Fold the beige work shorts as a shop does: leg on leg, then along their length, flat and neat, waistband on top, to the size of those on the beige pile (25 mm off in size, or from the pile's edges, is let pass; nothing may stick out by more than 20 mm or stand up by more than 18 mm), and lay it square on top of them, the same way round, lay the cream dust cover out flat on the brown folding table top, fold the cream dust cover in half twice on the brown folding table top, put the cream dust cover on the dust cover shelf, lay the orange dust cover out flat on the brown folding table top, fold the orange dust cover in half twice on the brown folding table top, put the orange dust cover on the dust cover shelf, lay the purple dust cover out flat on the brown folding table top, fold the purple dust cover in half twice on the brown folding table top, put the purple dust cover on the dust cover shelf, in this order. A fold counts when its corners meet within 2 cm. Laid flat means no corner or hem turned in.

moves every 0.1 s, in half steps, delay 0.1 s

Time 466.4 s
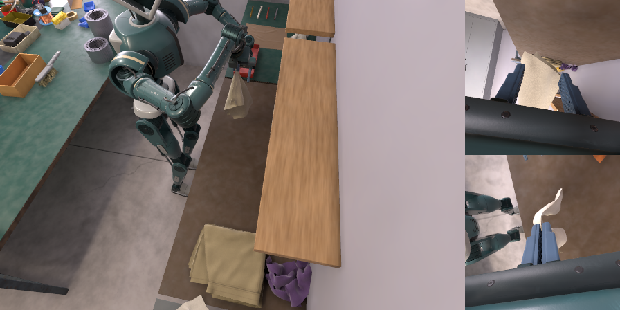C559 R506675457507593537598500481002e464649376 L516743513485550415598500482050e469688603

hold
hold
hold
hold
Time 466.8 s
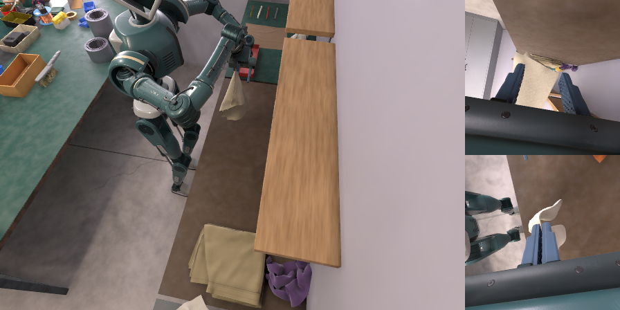C559 R506675457507593537598500481002e464649376 L516743513485550415598500482050e469688603

hold
hold
hold
hold
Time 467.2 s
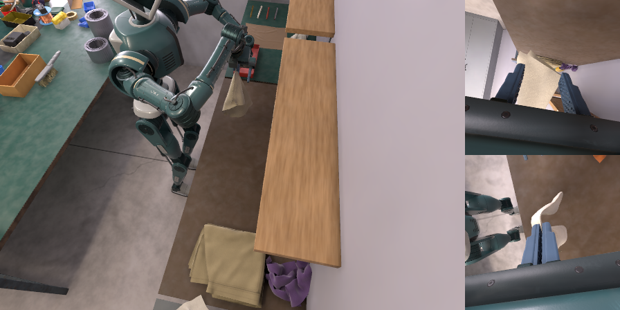C559 R506675457507593537598500481002e464649376 L516743513485550415598500482050e469688603

hold
hold
hold
hold
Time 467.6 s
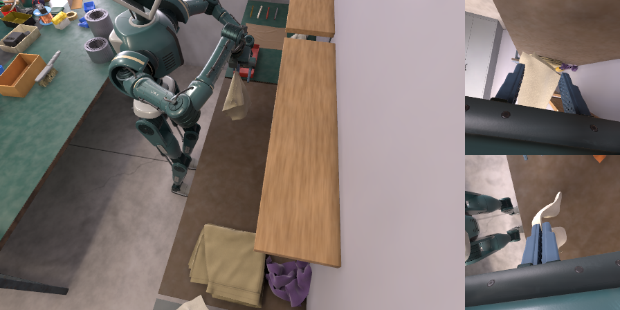C559 R506675457507593537598500481002e464649376 L516743513485550415598500482050e469688603

hold
hold
hold
hold
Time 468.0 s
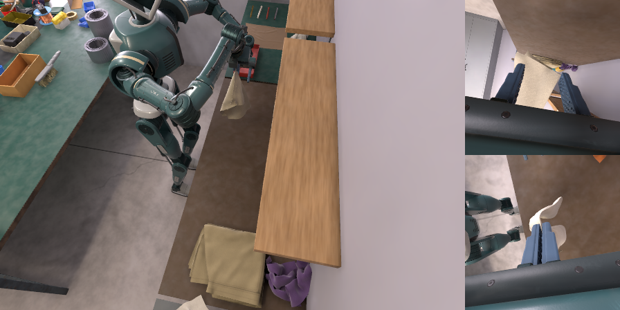C559 R506675457507593537598500481002e464649376 L516743513485550415598500482050e469688603

hold
hold
hold
hold
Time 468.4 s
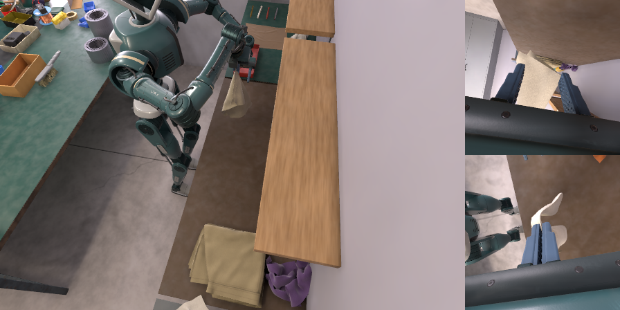C559 R506675457507593537598500481002e464649376 L516743513485550415598500482050e469688603

hold
hold
hold
hold
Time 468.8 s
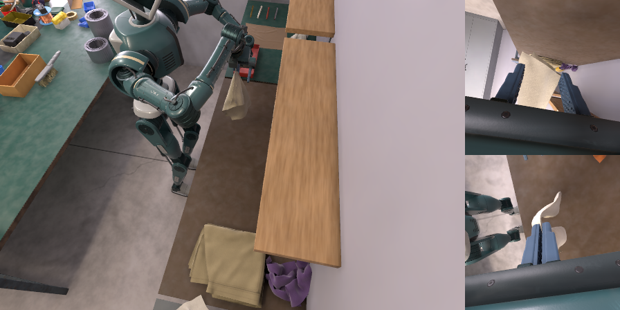C559 R506675457507593537598500481002e464649376 L516743513485550415598500482050e469688603

hold
hold
hold
hold
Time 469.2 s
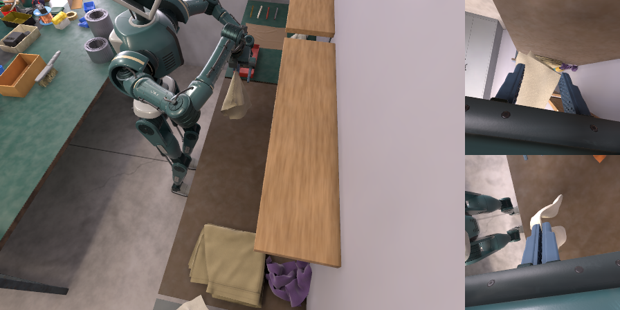C559 R506675457507593537598500481002e464649376 L516743513485550415598500482050e469688603

hold
hold
hold
hold
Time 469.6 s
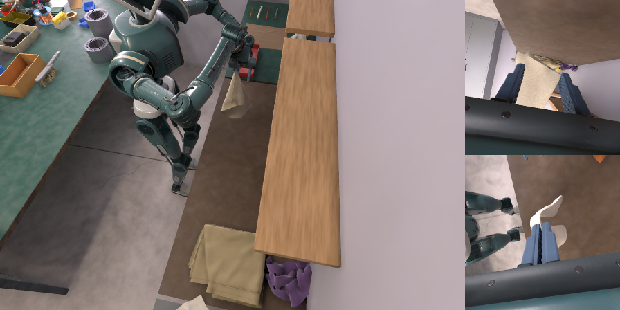C559 R506675457507593537598500481002e464649376 L516743513485550415598500482050e469688603

hold
hold
hold
hold
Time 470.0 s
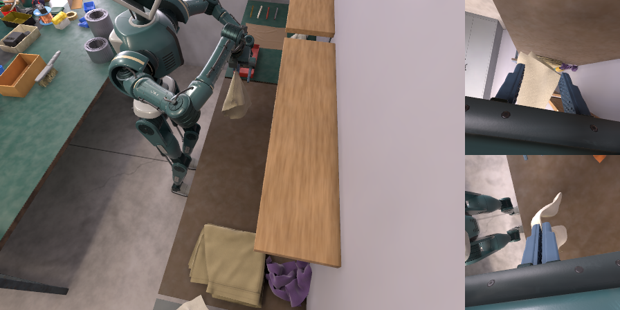C559 R506675457507593537598500481002e464649376 L516743513485550415598500482050e469688603

hold
hold
hold
hold
hold
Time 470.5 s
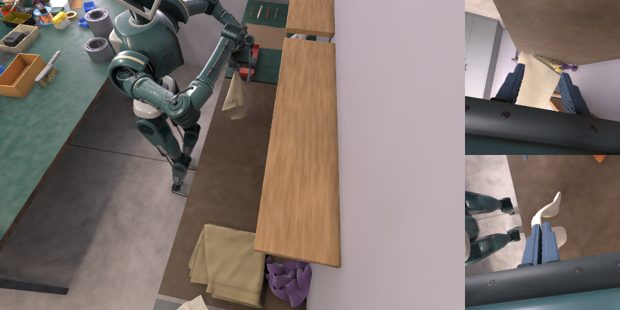C559 R506675457507593537598500481002e464649376 L516743513485550415598500482050e469688603

hold
hold
hold
hold
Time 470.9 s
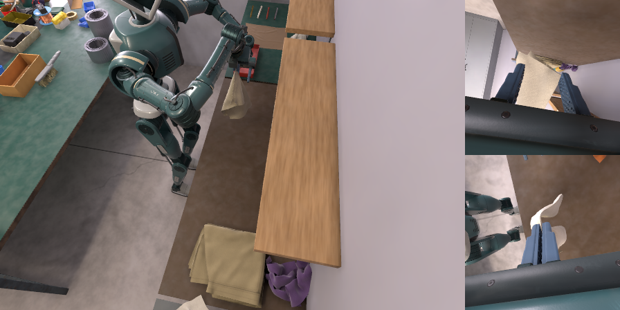C559 R506675457507593537598500481002e464649376 L516743513485550415598500482050e469688603

hold
hold
hold
hold
hold
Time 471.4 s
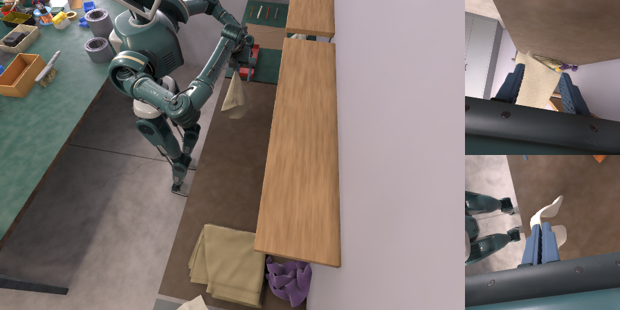C559 R506675457507593537598500481002e464649376 L516743513485550415598500482050e469688603

hold
hold
hold
hold
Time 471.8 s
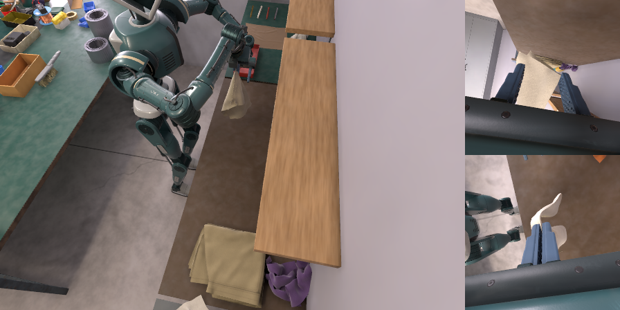C559 R506675457507593537598500481002e464649376 L516743513485550415598500482050e469688603

hold
hold
hold
hold
R500500500499494498500
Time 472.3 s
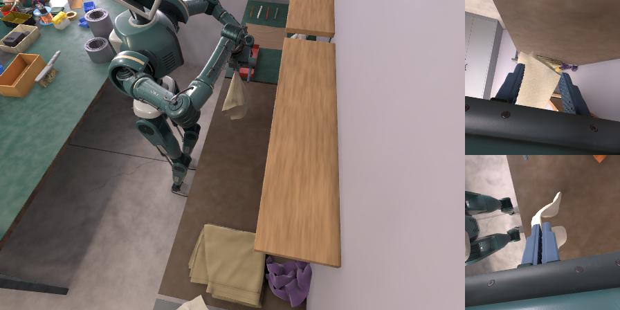C559 R506675457507593537598500481002e464649376 L516743513485550415598500482050e469688603

R500500500498490497500 L499500498
R500500500497484495500 L498500497498500501500
R500500500497482495500 L497498495
R500500500496480493500 L498498497
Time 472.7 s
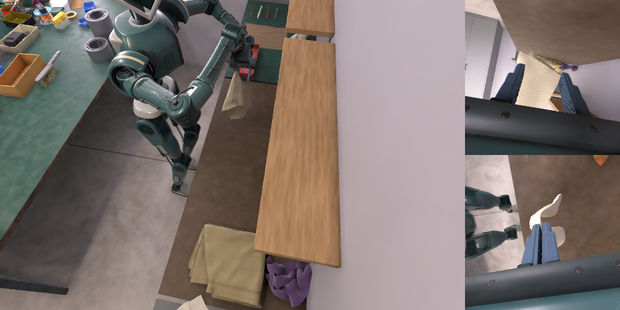C559 R506675457507593536599497490002e465649377 L515743513484549414598500482050e469688603

R500500500496480493500e501496502 L498500497
R498500501498480492500 L495500496
R500500500498480492500 L495500496
R499500498496480493500 L496500498498500501500
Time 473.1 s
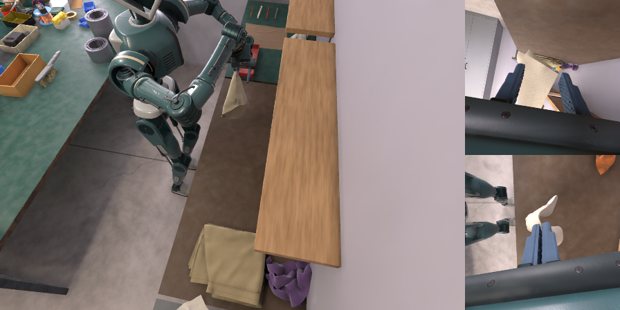C559 R506676457507594535599491505002e465649377 L515743512484549414598500482050e469688603

R500500500497480495500 L495500496
R501500502497478495500 L495500496
R500500500496478493500 L497500495
R498500501498480492500 L497500495
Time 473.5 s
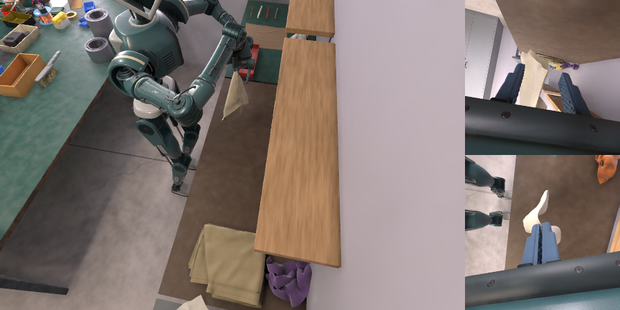C559 R506676457505594533597487522002e466650378 L514743511484548414598500482050e469688603

R498500501498480492500 L495500496
R500500500496480493500 L496500498
R500500500496480493500 L496500498498500501500
R500500500496480493500 L497500495
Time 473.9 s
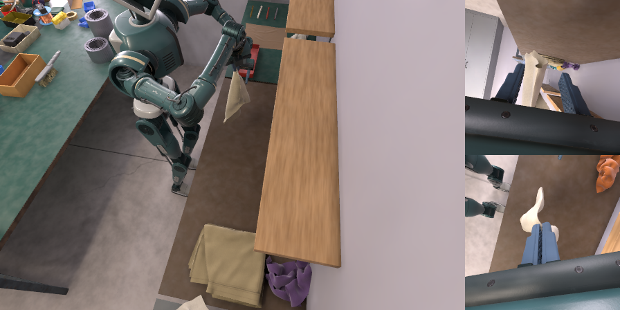C559 R506676457506595532591482536002e467650379 L513743510484548414598500482050e469689603

R500500500499480494500 L497500495
R500500500499480494500e501498502 L497500495
R500502500496480493500 L495500496
R500500500496482493500 L495500496497500499500
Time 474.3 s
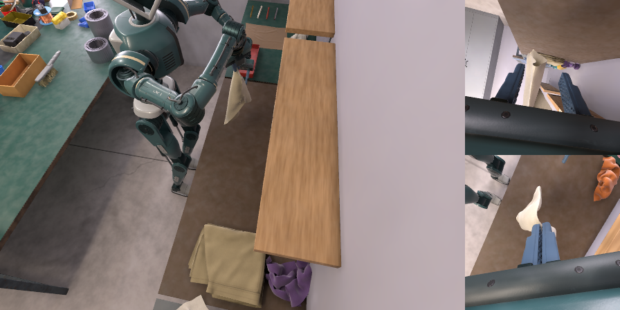C559 R506676457506595531583478552002e467650379 L512743509484548414598501482050e469689603

R498500501497484495500
R498500501498488497500 L499500498
R500500500499492498500 L499500498
hold
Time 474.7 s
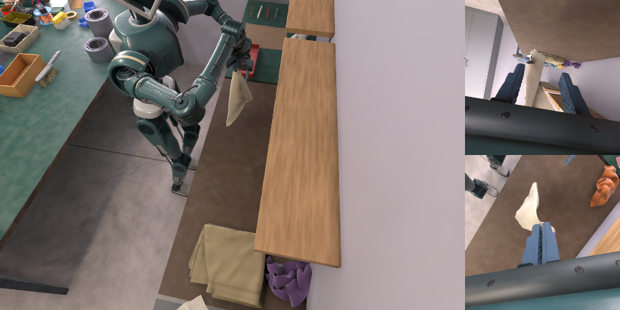C559 R505676457506595530577477559002e468650380 L512743508484547413598500482050e469689603

R500500500500498500500
hold
hold
hold
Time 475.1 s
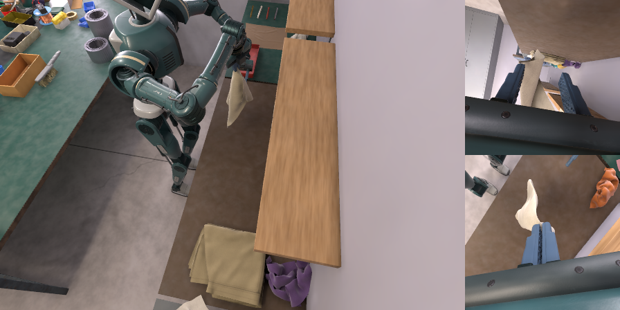C559 R505676457506595530576477560002e468650380 L512743508484547413598500482050e469689603

hold
hold
hold
hold
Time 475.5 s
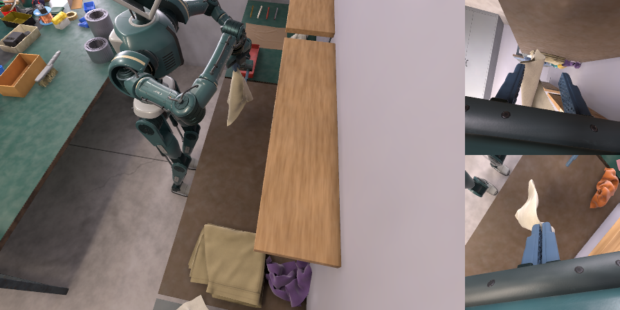C559 R505676457506595530576477560002e468650380 L512743508484547413598500482050e469689603

hold
hold
hold
hold
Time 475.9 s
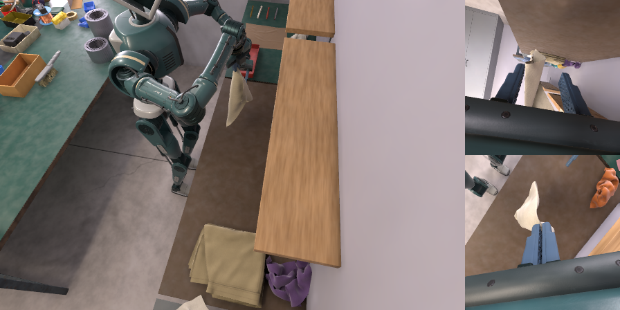C559 R505676457506595530576477560002e468650380 L512743508484547413598500482050e469689603

hold
hold
hold
L493498495500496500500
L486494492498494501500
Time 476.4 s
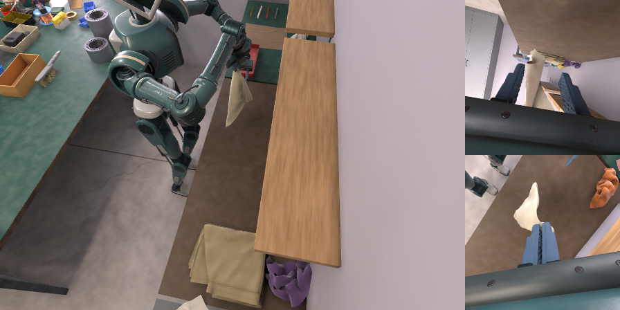C559 R506676457506595530576477560002e468650380 L512743508485547413598500482050e469689604

L477490488496490500500
L472488484495486499500
L470488480494484501500
L470488480494482501500
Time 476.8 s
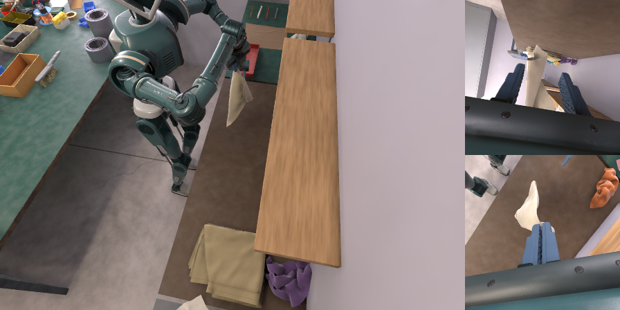C559 R505676457506595530576477560002e468650380 L506741505492544411600499491050e464687607

L470488480493480500500
L472488479493480500500
L475490477491480501500
L480494477491478501500
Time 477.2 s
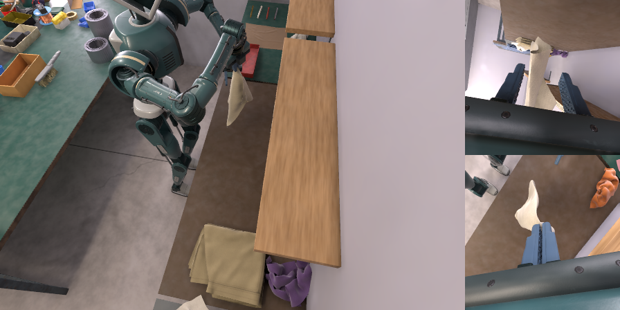C559 R505676457506595530576477560002e468650380 L500738500506539408600500506050e460687609

L488496475493480500500
L495498471495484499500
L497502467496490500500
L501506465
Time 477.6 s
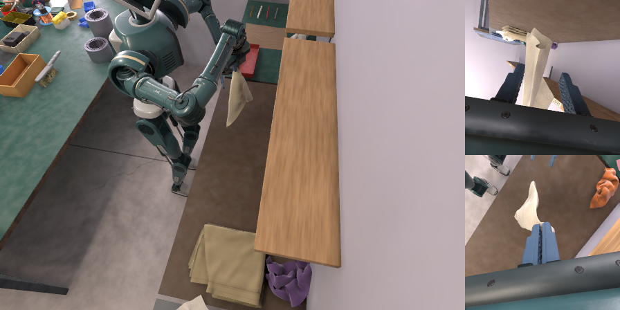C559 R505676457506595530576477560002e468650380 L498738493519534408598500520050e460690608

L503510466
L507512473
L509512483
L508508491
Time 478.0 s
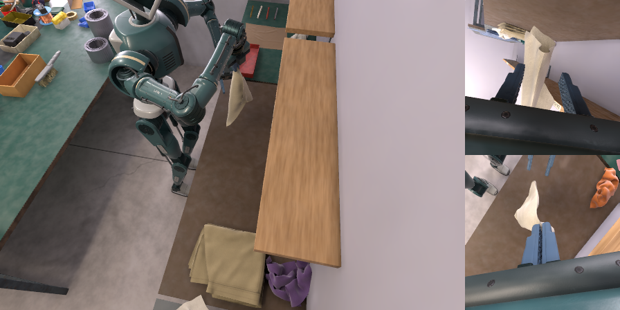C559 R506676457506595530576477560002e468650380 L499740488519534408598500520050e465693604

L504504495
L502502499
hold
hold
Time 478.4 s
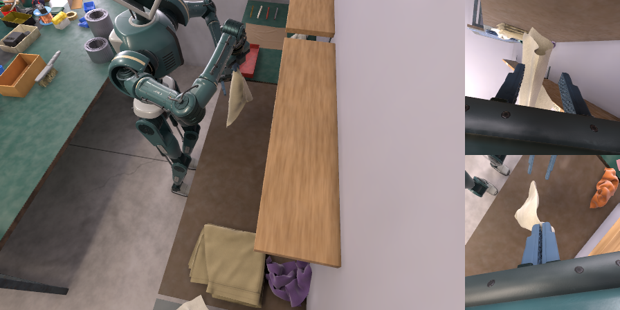C559 R505676457506595530576477560002e468650380 L500741487519534408598500520050e466694603

L497500490500504500500
L495502480500506500500
L496504470500510500500
L497506463500512500500
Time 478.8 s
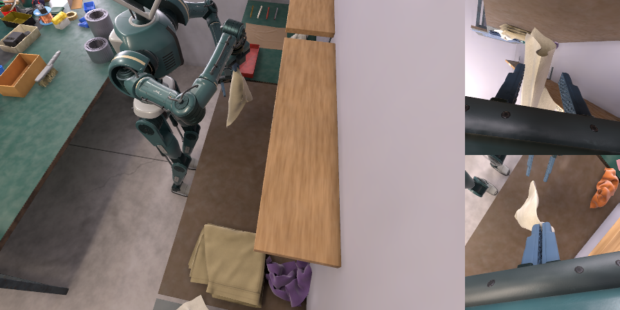C559 R505676457506595530576477560002e468650380 L499741483515534407599500516050e470695600

L498508457502508499500
L499510459502504499500
L502512464500502500500
L502512471
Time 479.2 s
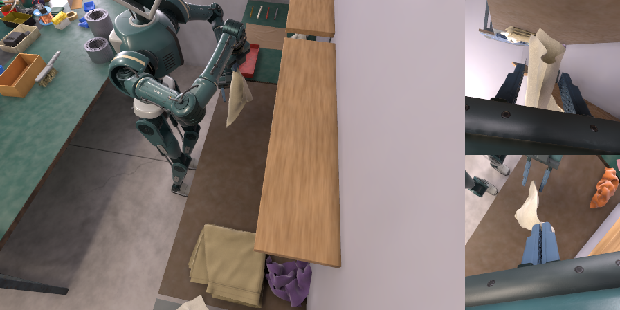C559 R506676457506595530576477560002e468650380 L499743474511534407599500511050e477697593

L503508477
L503506485
hold
L502502499
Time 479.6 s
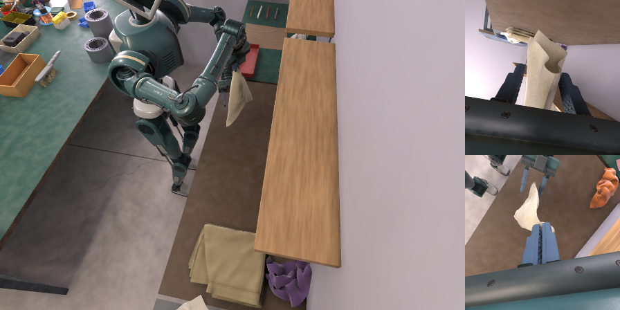C559 R506676457506595530576477560002e468650380 L500745470511534407599500511050e480698590

hold
hold
hold
hold
hold
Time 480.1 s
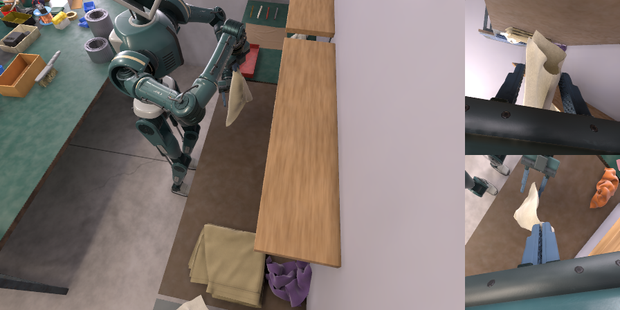C559 R505676457506595530576477560002e468650380 L500745470511534407599500511050e480698590

hold
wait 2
L500500500500500500495
hold
L500500500500500500495
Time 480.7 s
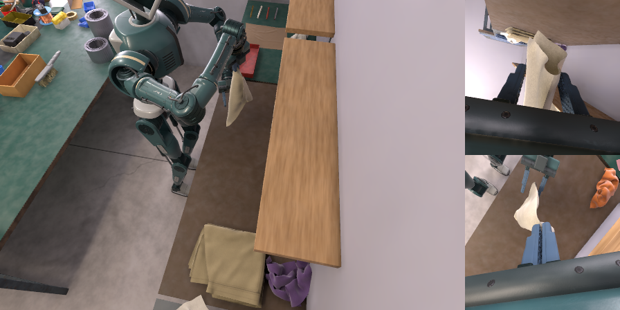C559 R505676457506595530576477560002e468650380 L500745470511534407599500511043e480698590

hold
L500500500500500500495
hold
L500500500500500500495
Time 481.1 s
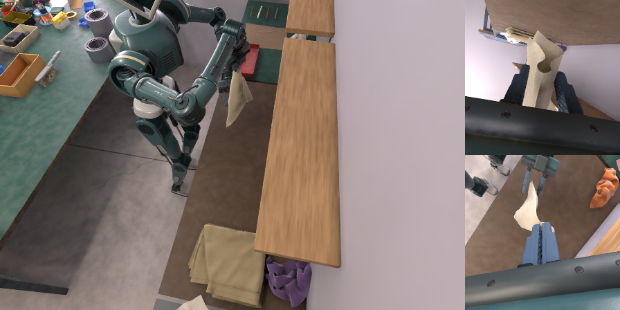C559 R505676457506595530576477560002e468650380 L500745470511534407599500511037e480698590

hold
L500500500500500500495
hold
L500500500500500500495
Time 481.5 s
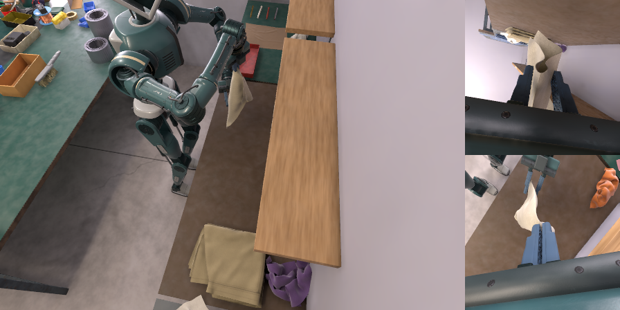C559 R505676457506595530576477560002e468650380 L500745470511534407599500511027e480698590

hold
L500500500500500500495
hold
L500500500500500500495
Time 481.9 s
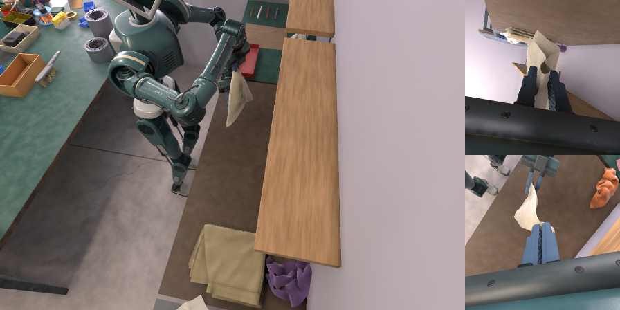C559 R505676457506595530576477560002e468650380 L500745470511534407599500511017e480698590

hold
L500500500500500500497
hold
L500500500500500500497
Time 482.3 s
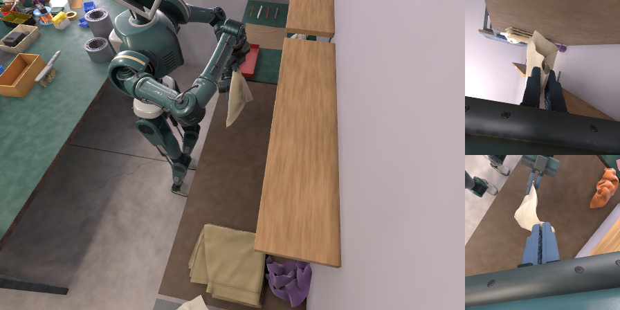C559 R505676457506595530576477560002e468650380 L500745470511534407599500511008e480698590

hold
L500500500500500500497
hold
hold
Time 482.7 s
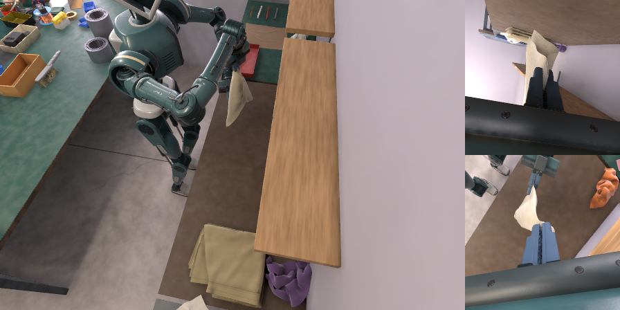C559 R505676457506595530576477560002e468650380 L500745470511534407599500511003e480698590

L500500500500500500505
hold
hold
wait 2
R500502500502504499500 L502500503504502500500
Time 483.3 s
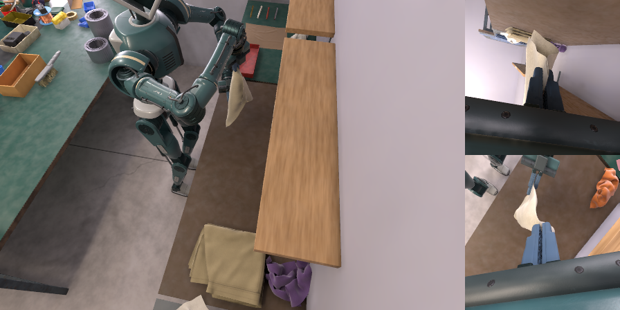C559 R505676457506595530576477560002e468650380 L500745470511534407599500511003e480698590

R499502498503508501500 L506502510510506501500
R496504493503512505500 L510500517516510500500
R495508491503516505500 L511500524521512500500
R494510490505518504500 L512498528523512500500
